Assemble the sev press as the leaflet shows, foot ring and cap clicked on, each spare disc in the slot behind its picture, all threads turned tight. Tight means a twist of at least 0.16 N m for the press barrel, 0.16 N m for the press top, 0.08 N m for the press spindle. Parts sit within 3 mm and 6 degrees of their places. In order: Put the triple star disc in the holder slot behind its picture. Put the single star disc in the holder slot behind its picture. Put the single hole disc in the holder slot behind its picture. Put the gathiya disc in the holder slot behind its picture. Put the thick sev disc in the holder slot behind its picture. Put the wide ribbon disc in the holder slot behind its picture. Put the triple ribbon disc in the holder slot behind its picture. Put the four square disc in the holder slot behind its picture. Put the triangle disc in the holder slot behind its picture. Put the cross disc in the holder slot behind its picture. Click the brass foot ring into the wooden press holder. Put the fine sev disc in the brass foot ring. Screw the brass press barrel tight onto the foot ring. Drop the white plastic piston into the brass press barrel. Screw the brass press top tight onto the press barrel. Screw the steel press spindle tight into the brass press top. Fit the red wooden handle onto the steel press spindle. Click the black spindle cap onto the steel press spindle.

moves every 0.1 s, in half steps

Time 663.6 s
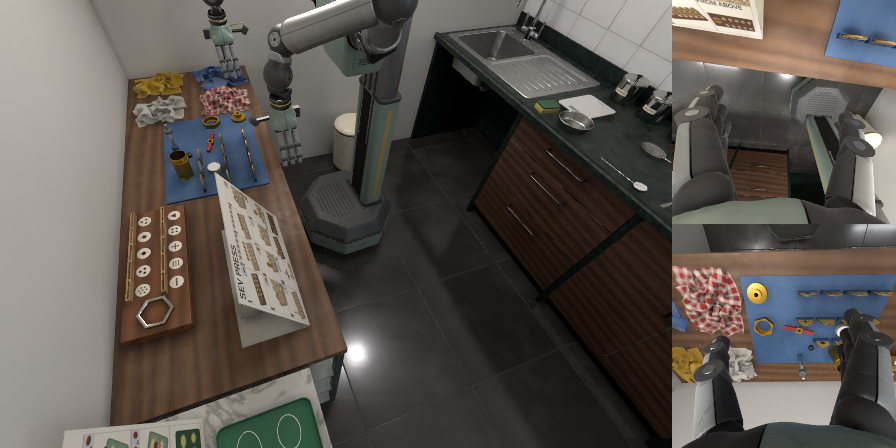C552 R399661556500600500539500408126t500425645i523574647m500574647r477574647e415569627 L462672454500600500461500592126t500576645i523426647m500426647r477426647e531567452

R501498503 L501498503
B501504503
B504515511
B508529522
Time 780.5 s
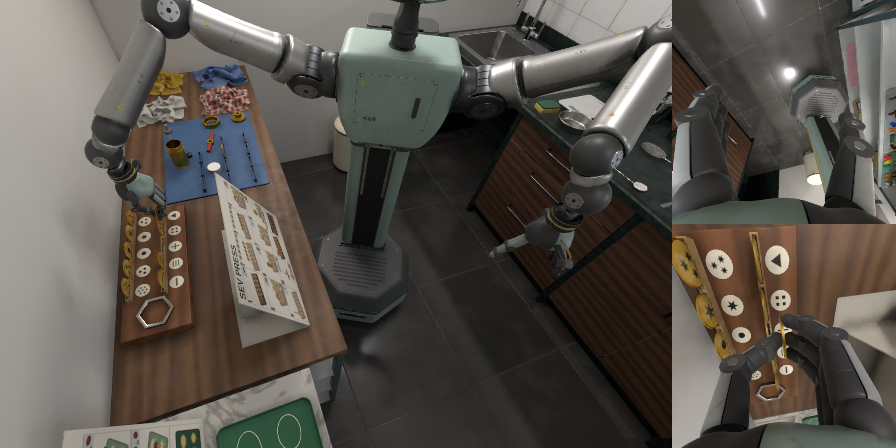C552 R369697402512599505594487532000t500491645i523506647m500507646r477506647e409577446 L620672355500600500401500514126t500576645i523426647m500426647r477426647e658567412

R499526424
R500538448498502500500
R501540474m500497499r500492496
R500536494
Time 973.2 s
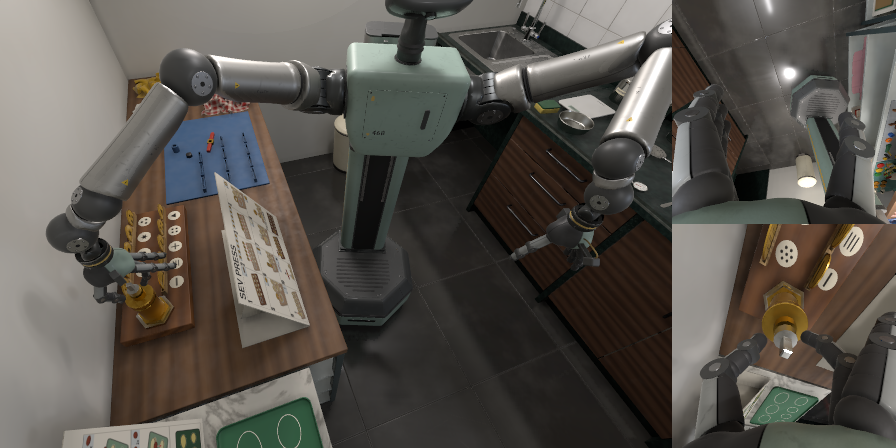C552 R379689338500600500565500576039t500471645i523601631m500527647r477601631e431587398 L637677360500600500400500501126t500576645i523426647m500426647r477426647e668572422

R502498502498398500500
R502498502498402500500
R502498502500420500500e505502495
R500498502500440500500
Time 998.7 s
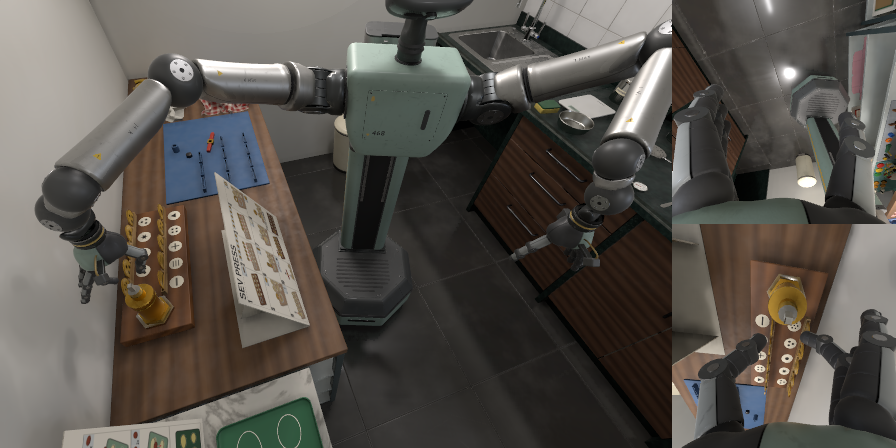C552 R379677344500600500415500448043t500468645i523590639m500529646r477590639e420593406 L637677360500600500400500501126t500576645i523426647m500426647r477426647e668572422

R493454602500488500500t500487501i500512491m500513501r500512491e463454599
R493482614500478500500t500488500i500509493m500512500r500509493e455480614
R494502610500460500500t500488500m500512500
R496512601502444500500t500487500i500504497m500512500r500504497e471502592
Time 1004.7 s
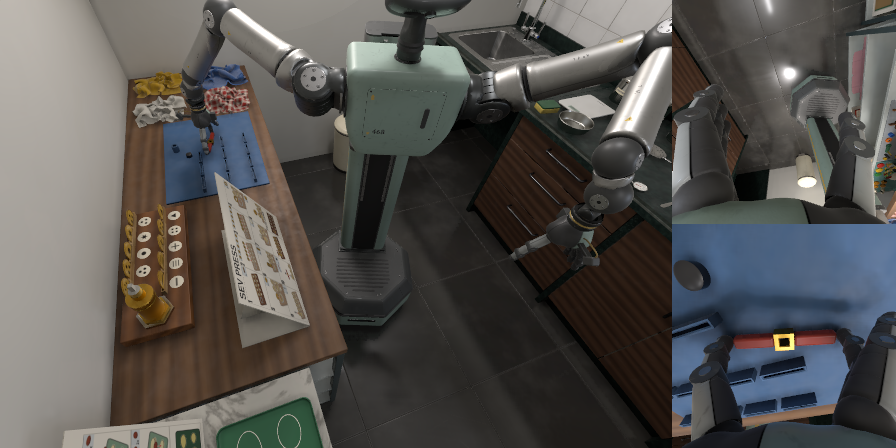C552 R370729531500600500490500600122t500429645i523600631m500569647r477601631e419600505 L637677360500600500400500501126t500576645i523426647m500426647r477426647e668572421

Rt500503501i500501499m500493502r500501499
Rt500507503i500498501m500486504r500498501
Rt500511504i500495504m500481504r500495504
Ri500494505r500493505
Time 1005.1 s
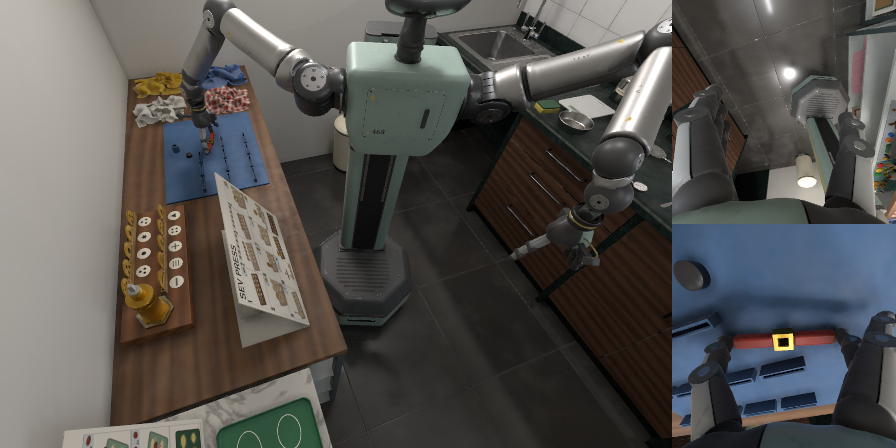C552 R370729531500600500490500600119t500430646i523596635m500567648r477596635e419600505 L637677360500600500400500501126t500576645i523426647m500426647r477426647e668572421

Rt500513503i500495503r500495504
Ri500497502r500497502
Ri500497502
Ri500494504m500482503r500499500
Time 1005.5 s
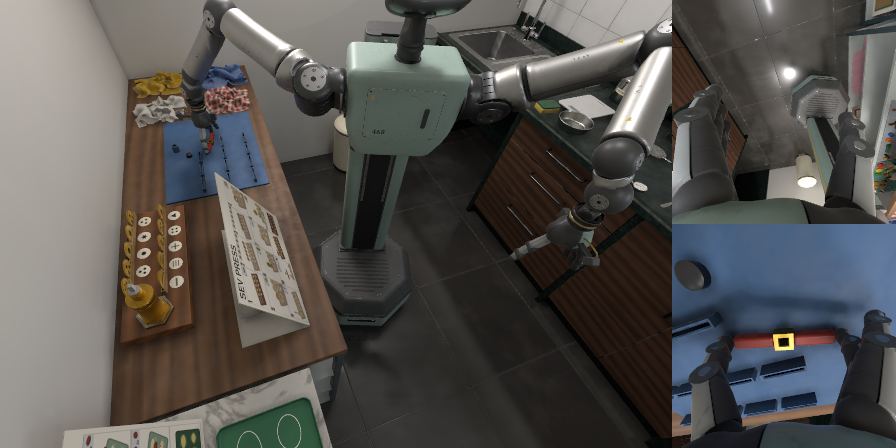C552 R370729531500600500490500600119t500430646i523590639m500567648r477589640e419600505 L637677360500600500400500501126t500576645i523426647m500426647r477426647e668572421

Ri500495503r500498501
Ri500497502r500496502
Ri500499501r500494503
hold
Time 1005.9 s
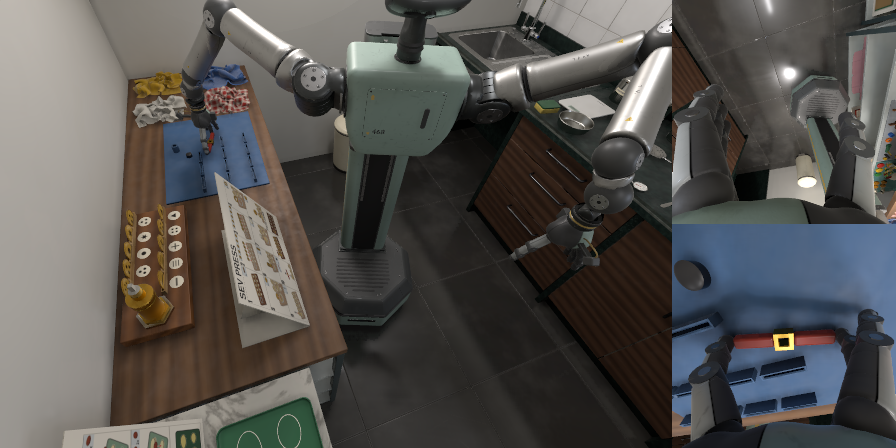C552 R370729531500600500490500600119t500430646i523586642m500567647r477585642e419600505 L637677360500600500400500501126t500576645i523426647m500426647r477426647e668572421

Ri500501499r500495503
Ri500502498r500495502
hold
hold
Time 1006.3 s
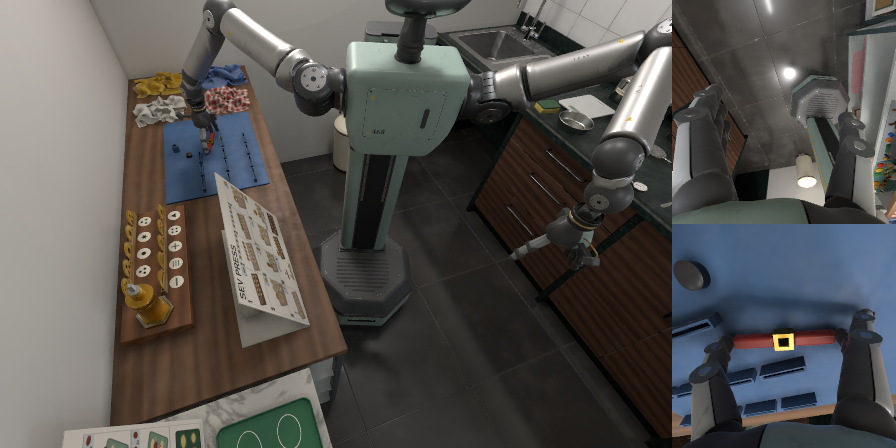C552 R370729531500600500490500600119t500430645i523584643m500567647r477579645e419600505 L637677360500600500400500501126t500576645i523426647m500426647r477426647e668572421

R500480500
R501460496
R503444484
R504440464
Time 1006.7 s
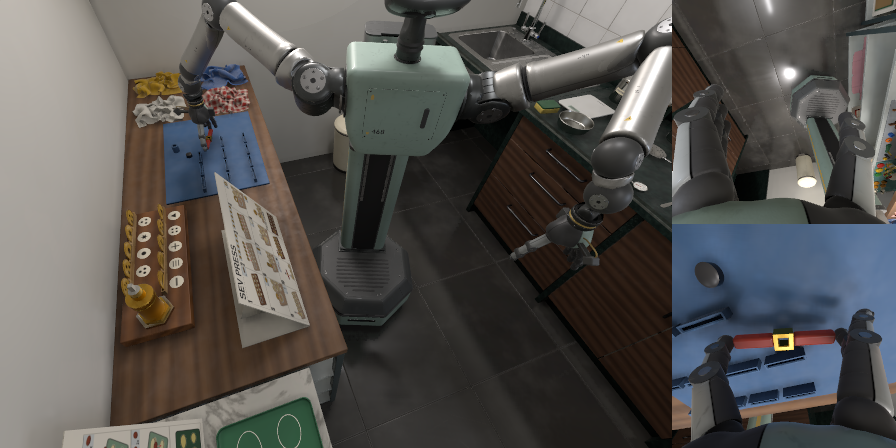C552 R370722529500600500490500600119t500430646i523583643m500567647r477578645e421594503 L637677360500600500400500501126t500576645i523426647m500426647r477426647e668572421

R504448436
R506462412e509452473
R506470400
R506472400498498500500
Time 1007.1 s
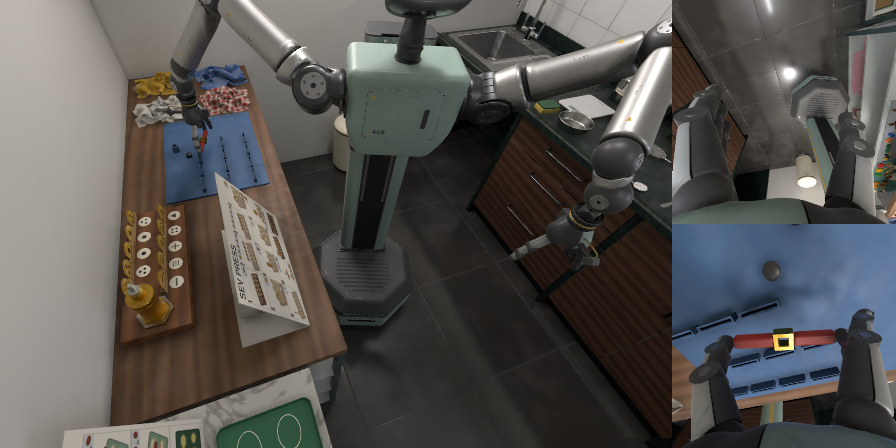C552 R371713512500600501490499600119t500430646i523583643m500567647r477578645e422583496 L637677360500600500400500501126t500576645i523426647m500426647r477426647e668572421

R506472400
R506472400500496500500
R506472402e503474472
R506472402498498500500
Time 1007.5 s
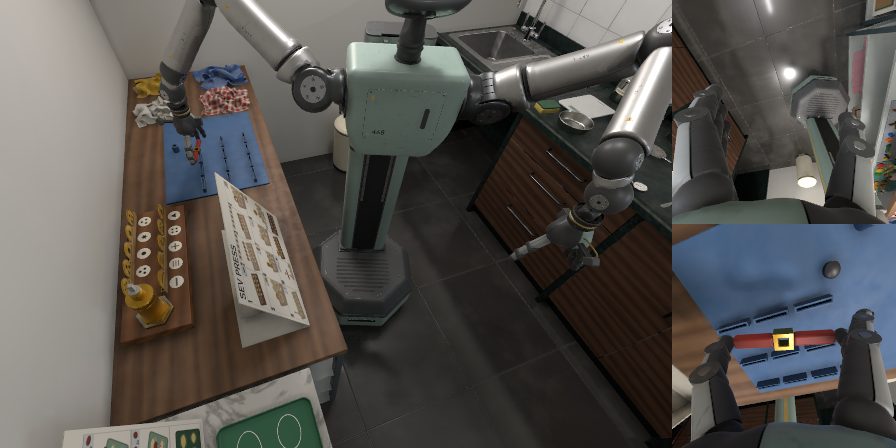C552 R372707489500600501488499599119t500430646i523583643m500567647r477578645e423575489 L637677360500600500400500501126t500576645i523426647m500426647r477426647e668572421

R506472400498496500500
R506472402
R506474404500498500500
R506474402500496500500
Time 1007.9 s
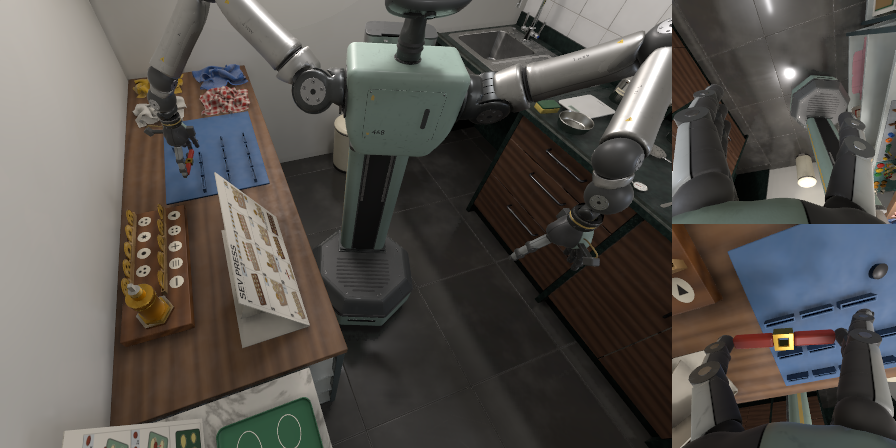C552 R373702467499600500486499599119t500430646i523583643m500567647r477578645e423571482 L637677360500600500400500501126t500576645i523426647m500426647r477426647e668572421

R508472402e494494473
R506472400498498500500
R506472404498498500500m500483503r500499501
R508472404500496500500
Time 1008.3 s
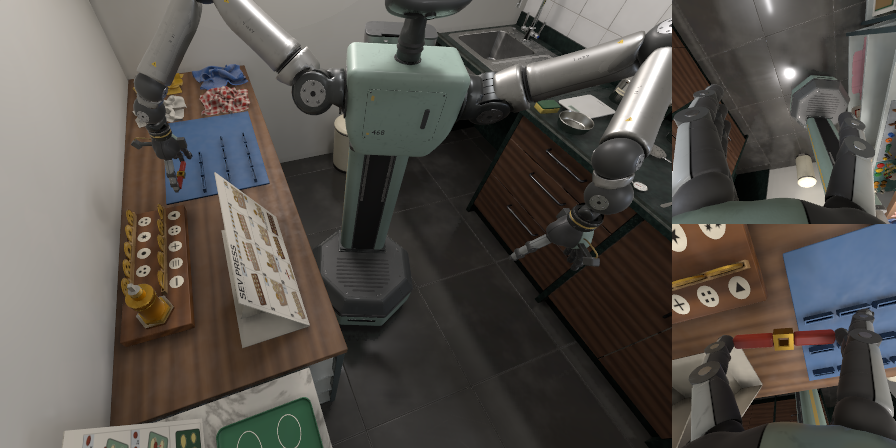C552 R374696444500600500484500599119t500430646i523583643m500567647r477578645e421570475 L637677360500600500400500501126t500576645i523426647m500426647r477426647e668572421

R506472400500496500500
R506474402
R506472402498498500500
R506472402498496500500
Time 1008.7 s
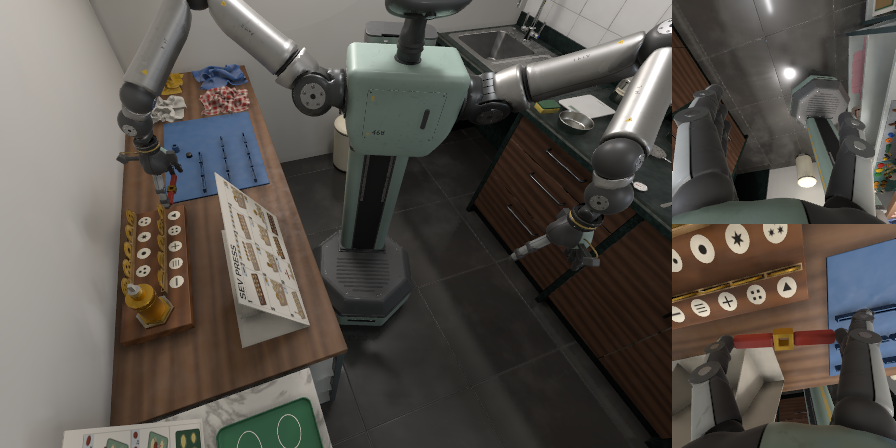C552 R375690422500600500482500598119t500430646i523583643m500567647r477578645e419570466 L637677360500600500400500501126t500576645i523426647m500426647r477426647e668572421

R506472402
R508472402500496500500
R508472400
R506472402498498500500
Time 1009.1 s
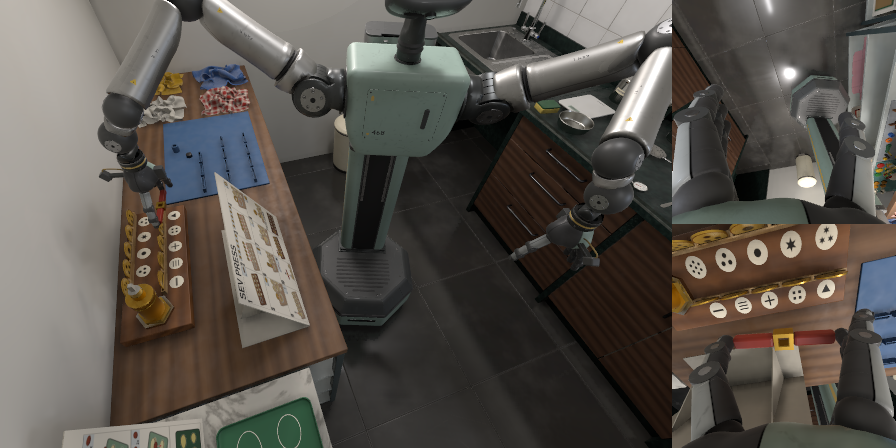C552 R376684400500600501480499598119t500430646i523583643m500567647r477578645e416572453 L637677360500600500400500501126t500576645i523426647m500426647r477426647e668572422

R506472400498496500500
R508472402
R506472402500498500500
R506472400
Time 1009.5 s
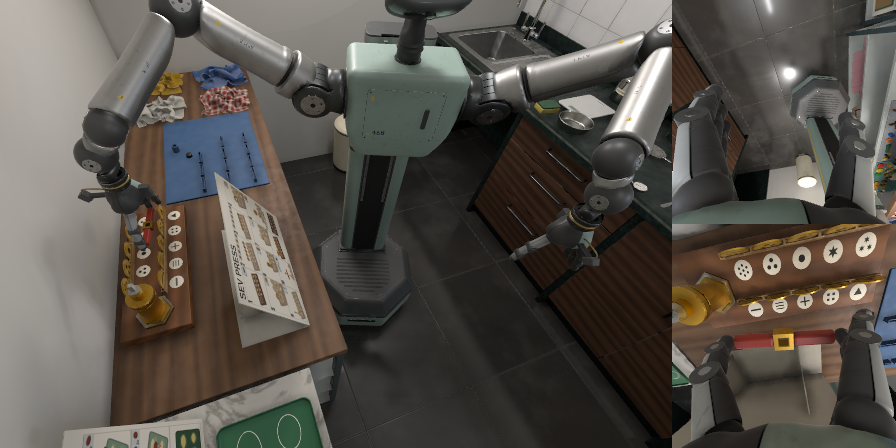C552 R377679377500600500478499597119t500430646i523583643m500567647r477578645e417573436 L637677360500600500400500501126t500576645i523426647m500426647r477426647e668572422

R507478398498496500500
R508484400
R507492406498496500500
R506496412
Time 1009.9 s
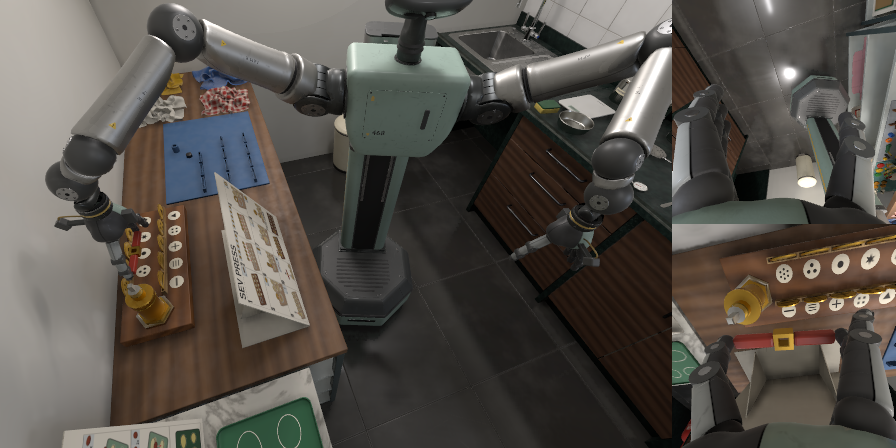C552 R378675355500600500475500597119t500430646i523583643m500567647r477578645e423577417 L637677360500600500400500501126t500576645i523426647m500426647r477426647e668572422

R506500426
R506500438
R504500452
R501502468
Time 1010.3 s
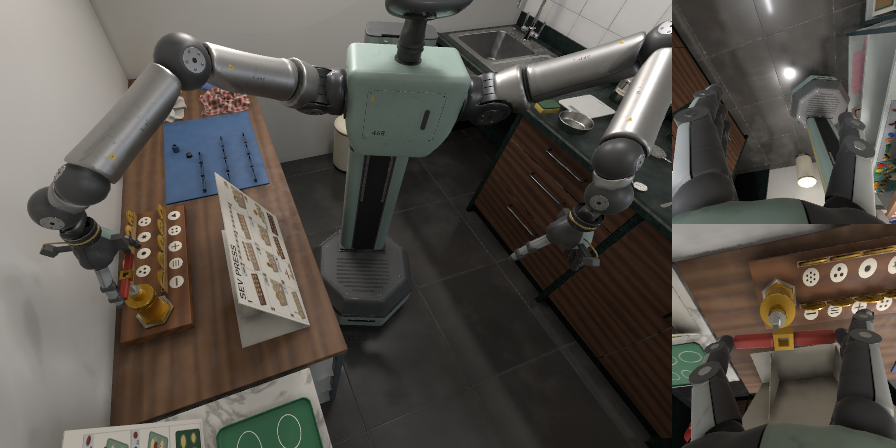C552 R379676340500600500475500597119t500430646i523583643m500567647r477578645e428583404 L637677360500600500400500501126t500576645i523426647m500426647r477426647e668572422

R503500482
hold
hold
Rt500513503m500484502
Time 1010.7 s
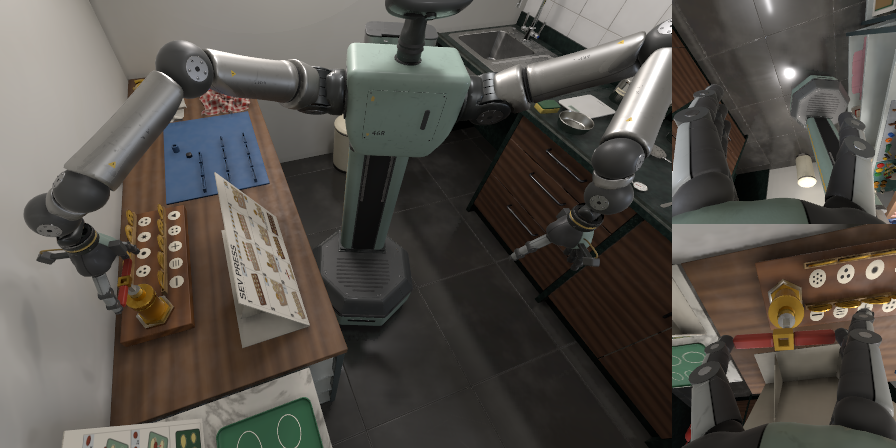C552 R379676337500600500474500597119t500430646i523583643m500567647r477578645e428585402 L637677360500600500400500501126t500576645i523426647m500426647r477426647e668572422

hold
hold
hold
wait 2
R501496504
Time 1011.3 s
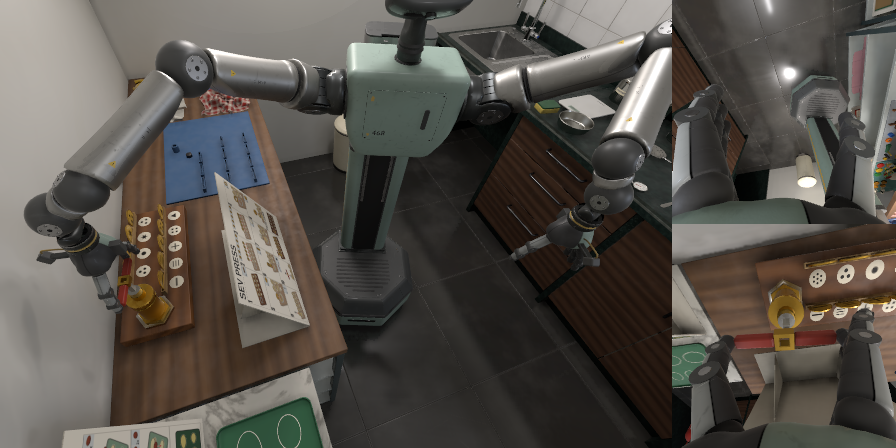C552 R379676338500600500474500597119t500431646i523583643m500568646r477578645e428585402 L637677360500600500400500501126t500576645i523426647m500426647r477426647e668572422

R501496506
hold
hold
hold
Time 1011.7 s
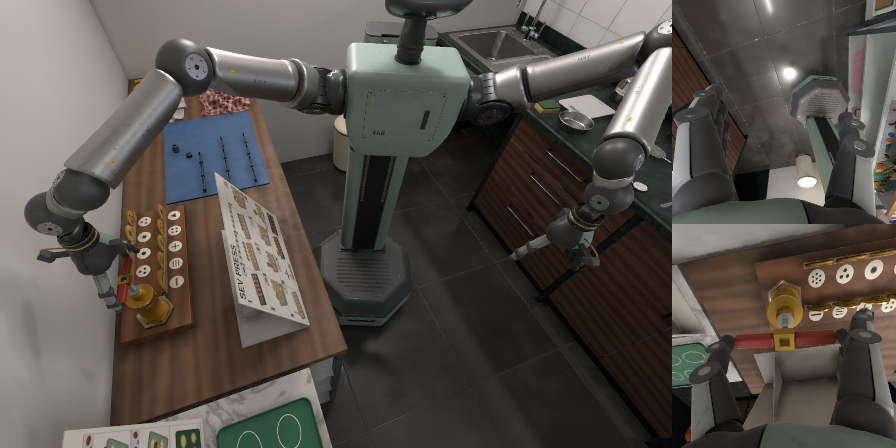C552 R379676338500600500474500597119t500431646i523583643m500568646r477578645e428584402 L637677360500600500400500501126t500576645i523426647m500426647r477426647e668572422

R499504504498494500500
R497512508496488497500
R497514508
R499514504
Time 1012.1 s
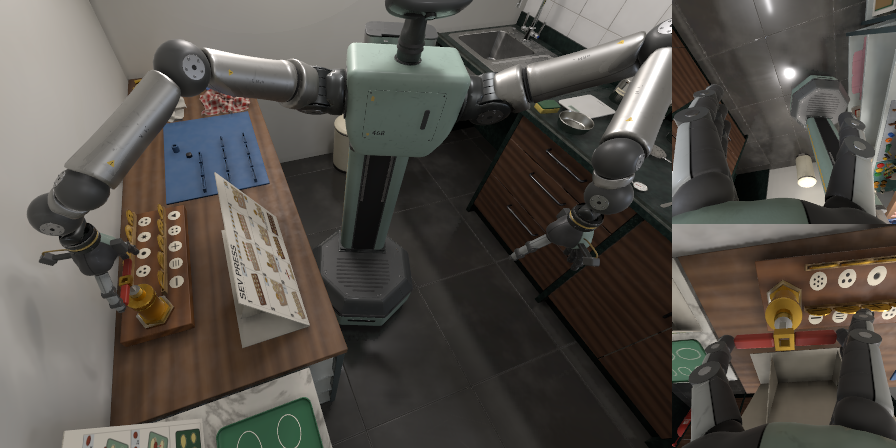C552 R378679339501600498469502595119t500431646i523583643m500568646r477578645e427585403 L637677360500600500400500501126t500576645i523426647m500426647r477426647e668572422

R504512501
R504510503
R502510502
R502512502
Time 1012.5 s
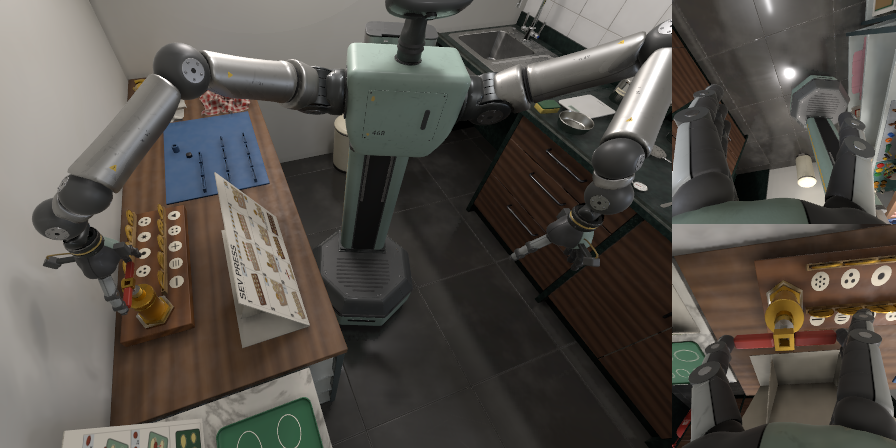C552 R379681339501600498469502595119t500431646i523583643m500567646r477578645e426587403 L637677360500600500400500501126t500576645i523426647m500426647r477426647e668572422

R501516504
R501518504
R501516504
R499512504
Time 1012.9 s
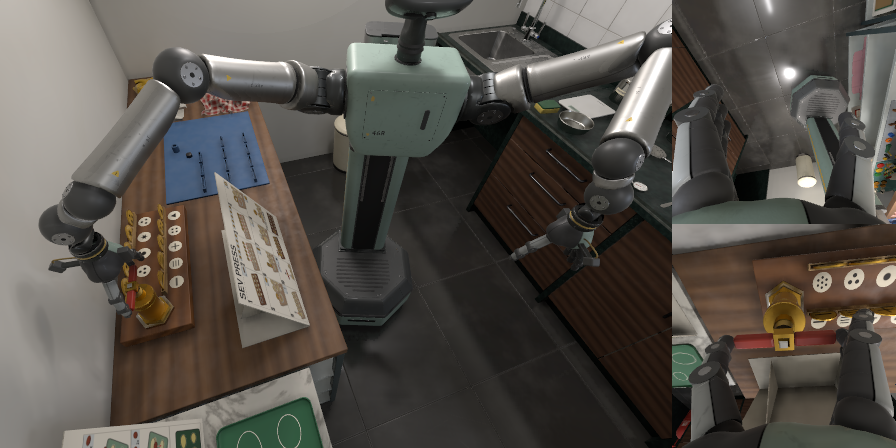C552 R379686339501600498469502595119t500431646i523583643m500567647r477578645e425589403 L637677360500600500400500501126t500576645i523426647m500426647r477426647e668572422

hold
R501500504
hold
hold
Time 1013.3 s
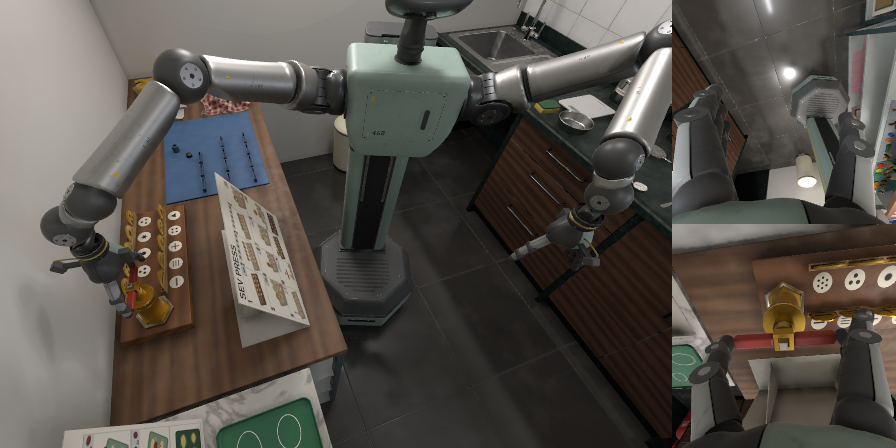C552 R379687339501600498469502595119t500431646i523583643m500567647r477578645e425589403 L637677360500600500400500501126t500576645i523426647m500426647r477426647e668572422

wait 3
Rt500506502i500503498m500492502
R502498502500502500500t500501500i500501500m500500501
Rt500499500m500501500
R502496502500504500500
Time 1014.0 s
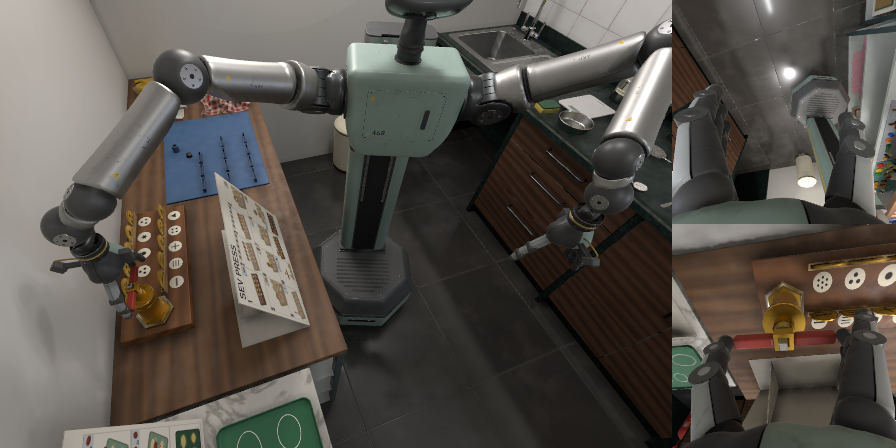C552 R379687339501600498471502596122t500429645i523583644m500569647r477578645e425589402 L637677360500600500400500501126t500576645i523426647m500426647r477426647e668572422

Rt500499501m500501500
Rr500502499
R500492502500498500500t500497500i500503498m500505500r500505498
R500488502500494500500t500498500
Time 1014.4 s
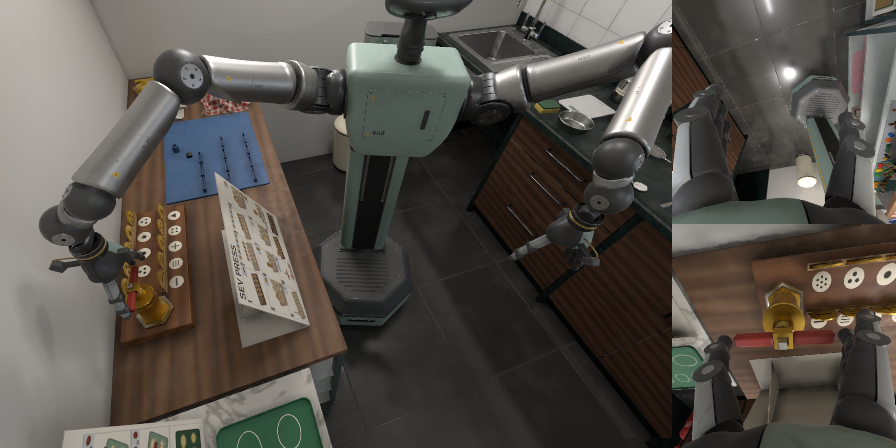C552 R378686339501600498471502596126t500426646i523585642m500573646r477581644e425589402 L637677360500600500400500501126t500576645i523426647m500426647r477426647e668572422

R502482502i500506496r500508496
R504474503t500499500i500511493r500511493
R504468503i500511492r500515490
R502464502i500510492r500514490
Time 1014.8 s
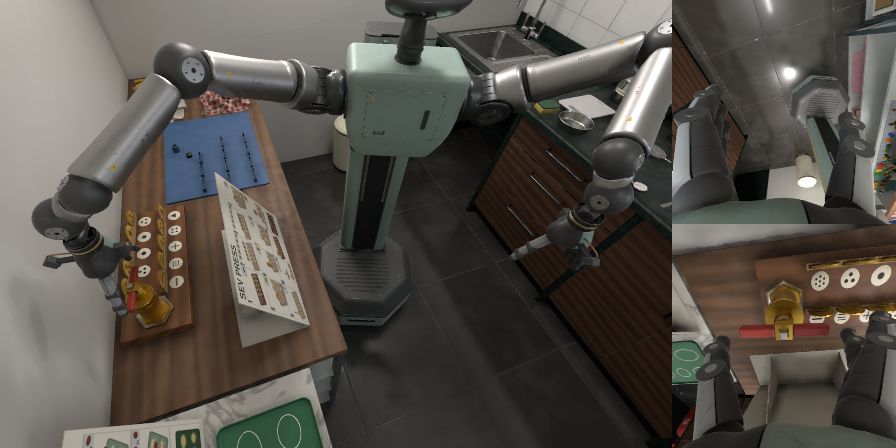C552 R379681339501600498469502595126t500425645i523594636m500574646r477592638e426586403 L637677360500600500400500501126t500576645i523426647m500426647r477426647e668572422

R500464502i500508494r500510492
R502470502
R502482502i500503497r500503497
hold
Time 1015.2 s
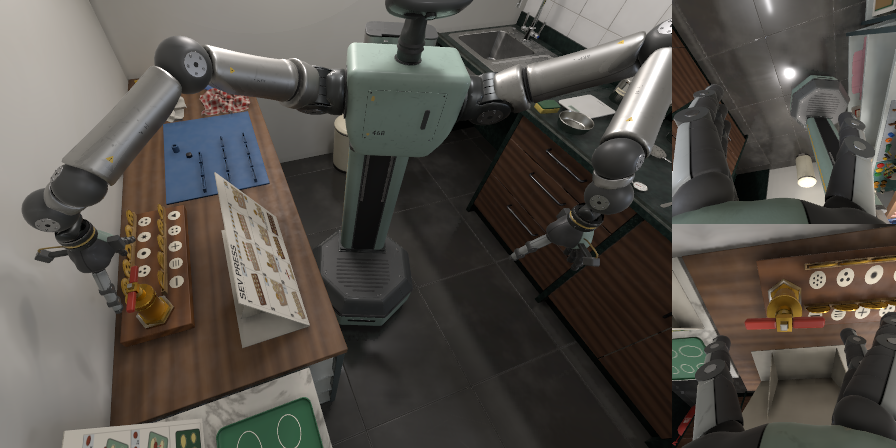C552 R379675339501600498469502595126t500425646i523601630m500574646r477599632e428584403 L637677360500600500400500501126t500576645i523426647m500426647r477426647e668572422

Rt500499499i500501499
hold
R501496506t500501499m500498500
R498496526t500505500m500494500
R494498550t500508500m500491500e480486537
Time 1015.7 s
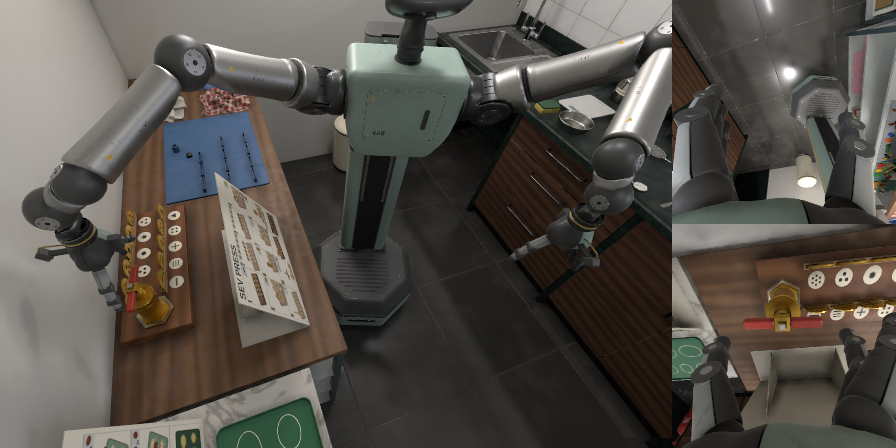C552 R378675341501600499469502595126t500427645i523602629m500571647r477599632e427583405 L637677360500600500400500501126t500576645i523426647m500426647r477426647e668572422

R490498575t500510500m500490500e472480558
R487496589500502502500t500511500m500490500e470476570
R485500601500520502500t500509500m500490500e468478582
R487506605500540500500t500507500m500489500e465488588
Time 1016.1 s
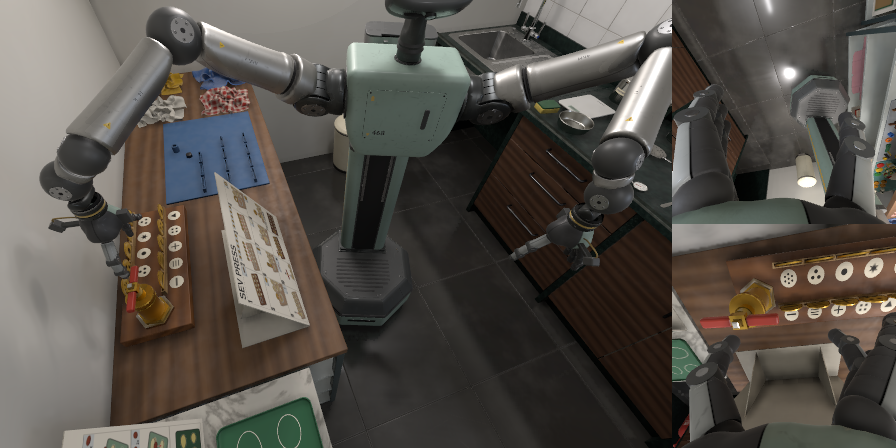C552 R375676359501600498476503597102t500439645i523602629m500558647r477599632e420577422 L637677360500600500400500501126t500576645i523426647m500426647r477426647e668572422

R487514605502548500500t500506500m500489500e465502588
R485520605502552500500t500506500m500489500
R485524605502556500500t500507499m500489500
R485526603502554500500t500508499m500489500
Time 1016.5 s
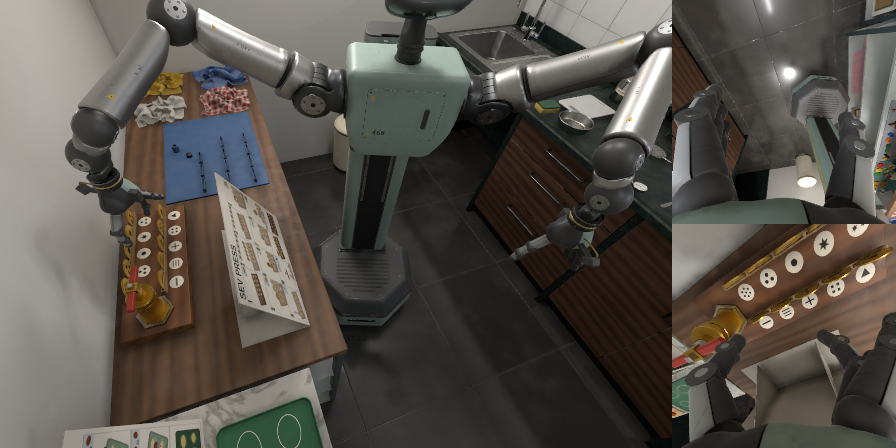C552 R372680382500600498515502599082t500445645i523602629m500545647r477600632e412579443 L637677360500600500400500501126t500576645i523426647m500426647r477426647e668572422

R487528603502554500500t500509500m500488500
R487528601502554500500t500509500m500495500
R487530603502556498500t500509500m500495500
R487530605502556500500t500509500
